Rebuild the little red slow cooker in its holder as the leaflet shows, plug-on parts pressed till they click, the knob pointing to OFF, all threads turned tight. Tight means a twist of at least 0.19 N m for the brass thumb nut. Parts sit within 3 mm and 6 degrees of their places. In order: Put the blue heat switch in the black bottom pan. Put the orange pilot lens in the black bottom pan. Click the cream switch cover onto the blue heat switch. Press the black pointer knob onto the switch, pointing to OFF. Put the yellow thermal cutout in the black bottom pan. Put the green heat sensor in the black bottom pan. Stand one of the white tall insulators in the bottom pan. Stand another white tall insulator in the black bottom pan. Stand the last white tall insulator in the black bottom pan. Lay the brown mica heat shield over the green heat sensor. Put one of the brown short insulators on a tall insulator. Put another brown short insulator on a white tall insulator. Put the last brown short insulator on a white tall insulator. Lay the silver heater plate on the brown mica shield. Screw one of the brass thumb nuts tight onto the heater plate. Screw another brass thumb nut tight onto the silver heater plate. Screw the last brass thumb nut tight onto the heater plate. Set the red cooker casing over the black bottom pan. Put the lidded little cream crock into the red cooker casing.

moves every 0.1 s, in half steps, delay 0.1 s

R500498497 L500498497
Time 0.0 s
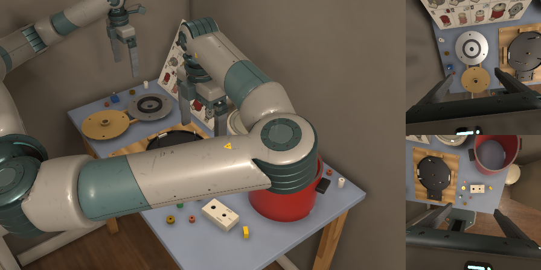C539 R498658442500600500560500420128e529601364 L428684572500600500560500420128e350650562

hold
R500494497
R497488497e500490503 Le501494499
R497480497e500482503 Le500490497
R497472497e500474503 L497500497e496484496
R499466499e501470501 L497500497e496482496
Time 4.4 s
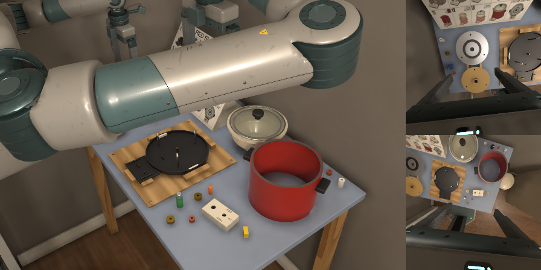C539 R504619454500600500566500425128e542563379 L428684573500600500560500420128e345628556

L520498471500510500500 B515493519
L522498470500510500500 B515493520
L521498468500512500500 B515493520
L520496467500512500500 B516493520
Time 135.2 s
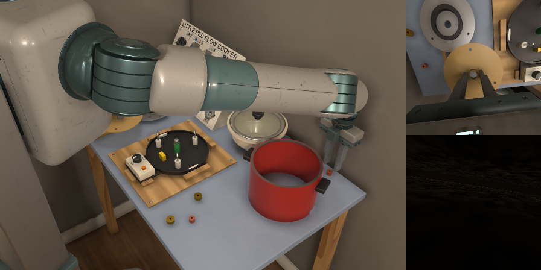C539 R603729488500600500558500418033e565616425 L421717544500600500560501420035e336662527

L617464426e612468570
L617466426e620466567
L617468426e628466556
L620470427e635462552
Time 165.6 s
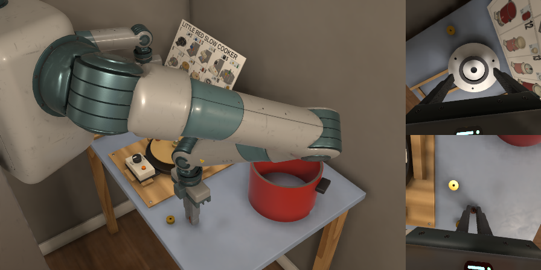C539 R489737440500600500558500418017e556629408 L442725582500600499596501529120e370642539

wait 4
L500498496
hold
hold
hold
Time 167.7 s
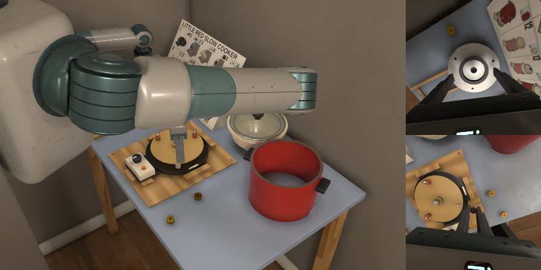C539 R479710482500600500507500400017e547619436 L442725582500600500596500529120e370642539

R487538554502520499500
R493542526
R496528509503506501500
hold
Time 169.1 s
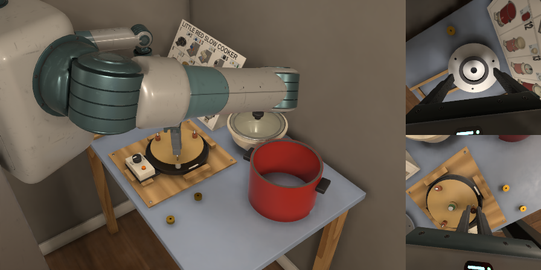C539 R476716493500600500492500400017e540624442 L442725582500600500596500529120e370642539

R499512498
R501512497
R501512497
R501512497
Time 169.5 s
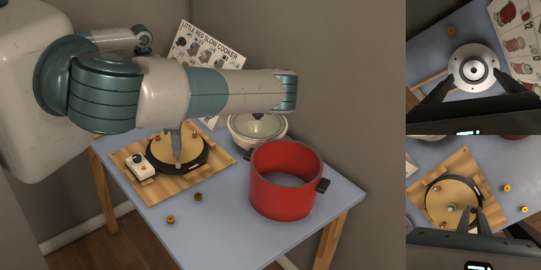C539 R476718493500600500492500400017e539625442 L442725582500600500596500529120e370642539

R499512498500500500500
R499512498
R499512498
R501514497
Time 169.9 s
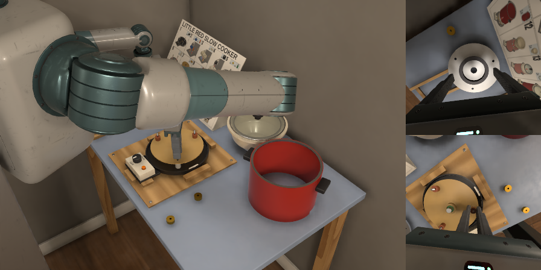C539 R476720493500600500492500400017e539626442 L442725582500600500596500529120e370642539

R501514497
R501512497
R501512497
R499512498
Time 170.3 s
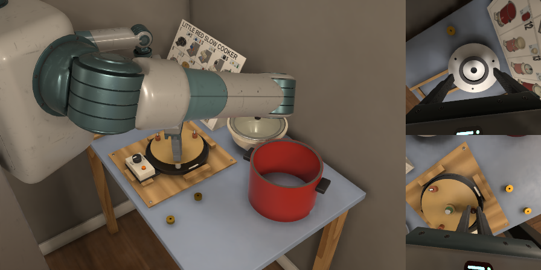C539 R476722493500600500492500400017e538628442 L442725582500600500596500529120e370642539

R499512498
hold
hold
hold
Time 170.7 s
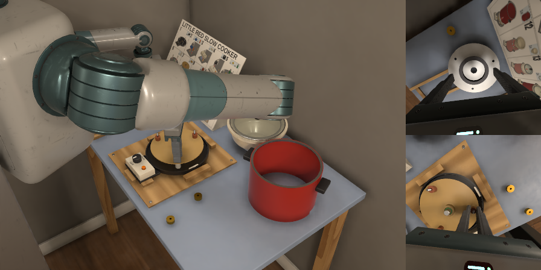C539 R476724493500600500492500400017e538629441 L442725582500600500596500529120e370642539

R501498497
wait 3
R499498498500500500511 L501514497502502499500
R499494498 L502532499
R499470498 L502546499
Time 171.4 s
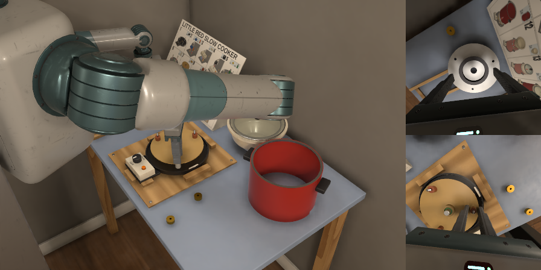C539 R476724493500600500492500400028e538629441 L442726583500600500596500528120e370642539

R502442495 L502544499
R506424486500492500500 L499532498
R513424473500484500500 L501518497500500500460
R525450451500472500500 L499506498500500500460
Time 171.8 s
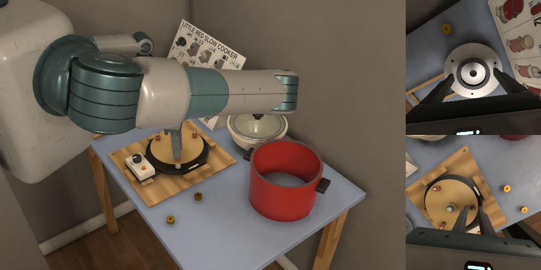C539 R477716493500600500493500400028e540625442 L443732583500600500596500528120e373645537

R533482436500462500511 L501500497500500500460
R539512426500454500500
R540532421498450501500
R543544417498450501500
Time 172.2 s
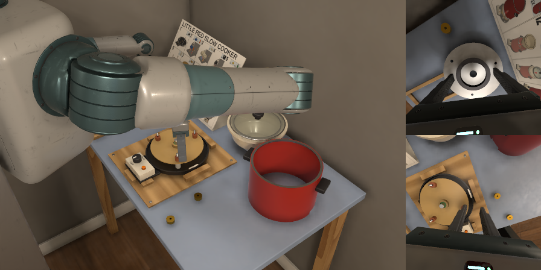C539 R481713485500600501510501401039e546620436 L443733583500600500596500528120e373645537

R543554417498448501500 L499498498502500499460
R543558417500448500500 L499498498502500499490
R540558421500450500500 L499498498502500499490
R536550430500456500500e522500455 L499498498500500500490
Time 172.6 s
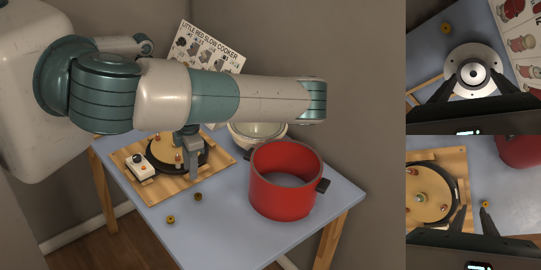C539 R488720473500600500537500407039e551621427 L443733583500600500596500528100e373645537

R530542440500464500500
R520526460500476500500
R511514477
hold
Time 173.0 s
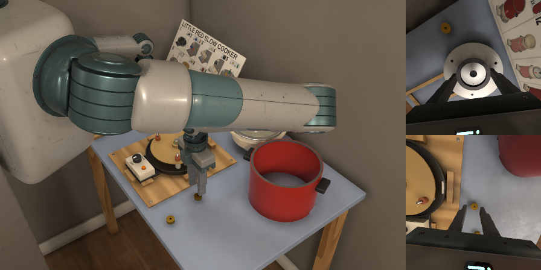C539 R493728463500600500557500418039e555621420 L443733583500600500596500528100e373645537

hold
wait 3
R498500501
hold
hold
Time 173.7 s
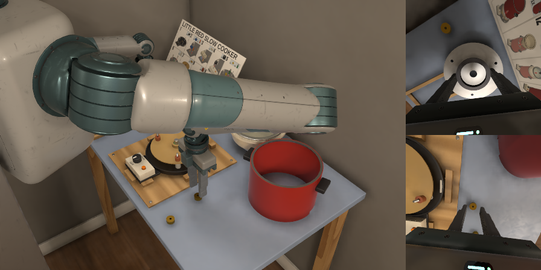C539 R493729462500600500558500418039e555621419 L443733583500600500596500528100e373645537

hold
hold
L510484475
L519468450
L535448419
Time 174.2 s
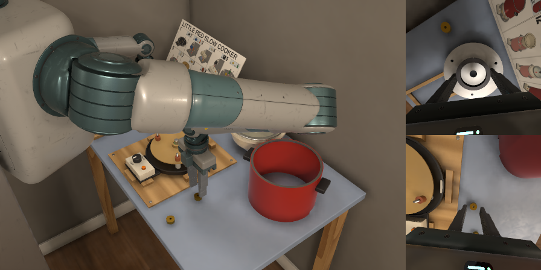C539 R493729462500600500558500418039e555621419 L443733582500600500596500528100e373645537

L544434401
L548426388e499502498
L550424382e508502498
L552424381e517502498
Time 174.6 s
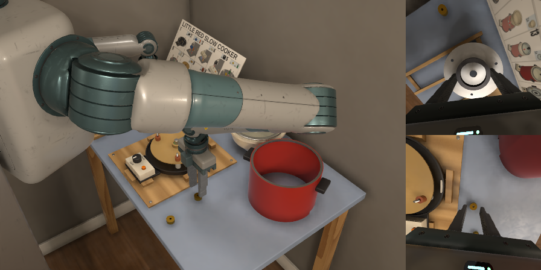C539 R493729462500600500558500418039e555621419 L450724567500600501596500528098e370646536

L551428380498500501490e529504494
L554434378498500501490e537508490
L555440375498500501490e546512485
L556450372e555516481
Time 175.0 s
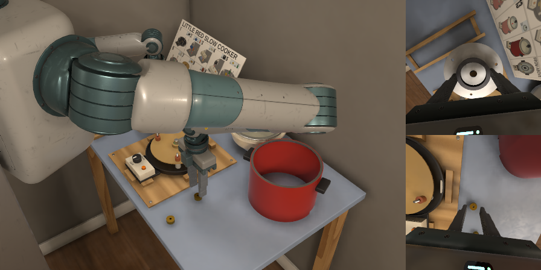C539 R493729462500600500558500418039e555621419 L457715551500600501596500528098e373647535

L557458370e561520475
L556464368e566522471
L557470370e570522466
L553486379e566524462
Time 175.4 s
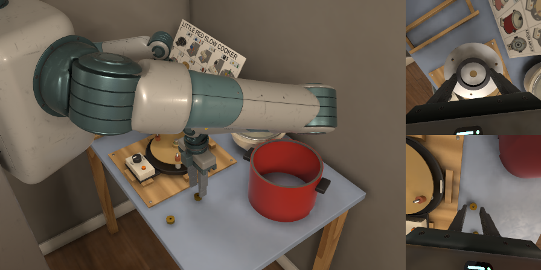C539 R493729462500600500558500418039e555621419 L467707529499600501596500528098e381650532

L545506394e556526460
L531532424e537528463
L518548452e520526469
R497498499 L508542476e508518480
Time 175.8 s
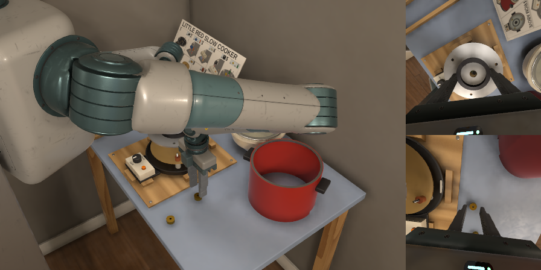C539 R493729462500600500558500418039e555621419 L474709513499600500596501528098e390654526

hold
hold
hold
hold
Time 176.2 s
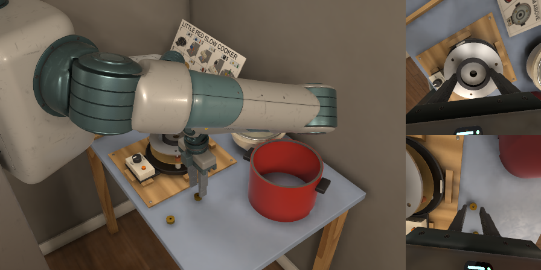C539 R493729462500600500558500418039e555621419 L474714511499600500596501528098e391657523

hold
L497500499501496497500
L497504499501492497500
L497506499
L499508498500494500500
L499508498
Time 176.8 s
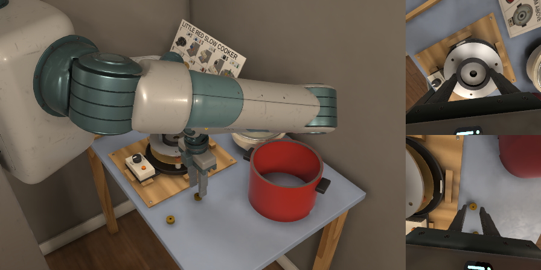C539 R493729462500600500558500418039e555621419 L474715511500600500595500531098e390658523

L499510498
L497510499
L497510499
L497508499
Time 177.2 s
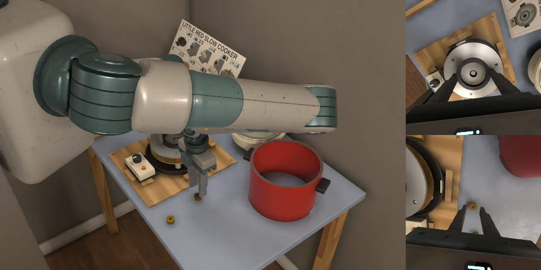C539 R493729462500600500558500418039e555621419 L474717511500600500595500532098e391658522

L499508498
L499508498
L499508498
hold
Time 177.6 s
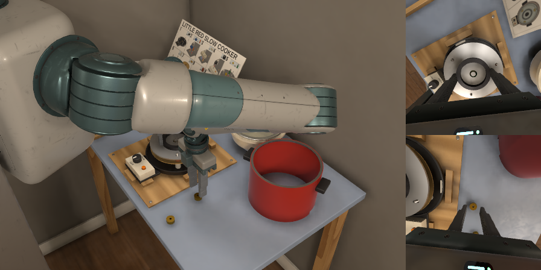C539 R493729462500600500558500418039e555621419 L474719512500600501595500532098e390659521

L497496499500500500500
hold
hold
hold
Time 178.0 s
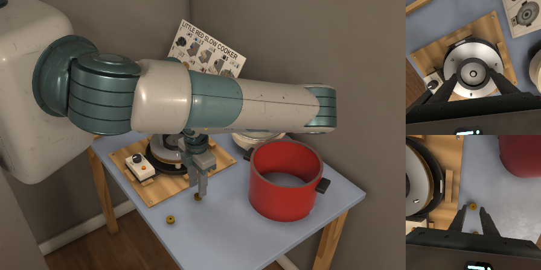C539 R493729462500600500558500418039e555621419 L474719512501600501595499533098e390659521

hold
hold
L500498500
L500500500
